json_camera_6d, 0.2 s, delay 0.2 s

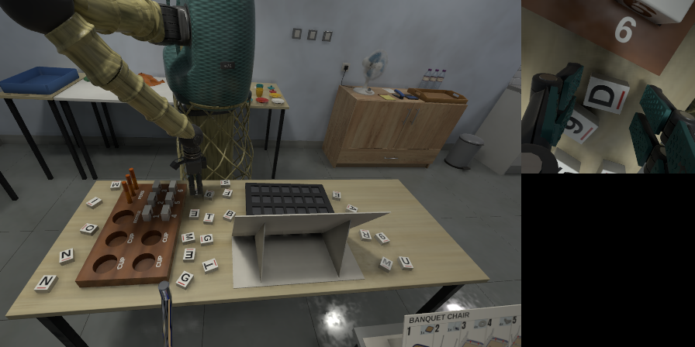R -268 50 999, -8 80 60, -27 -60 75, 58. Base. Camera 705, 9 -80 -59
{"arm": {"position": [-0.268, 0.050, 0.999], "rotation": [-0.958, 0.100, -0.268, -0.273, -0.597, 0.755], "gripper": 0.058}, "base": [0.000, 0.000, 0.000]}

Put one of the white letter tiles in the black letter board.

{"arm": {"position": [-0.268, 0.053, 1.000], "rotation": [-0.958, 0.100, -0.268, -0.273, -0.595, 0.756], "gripper": 0.058}, "base": [0.000, 0.000, 0.000]}
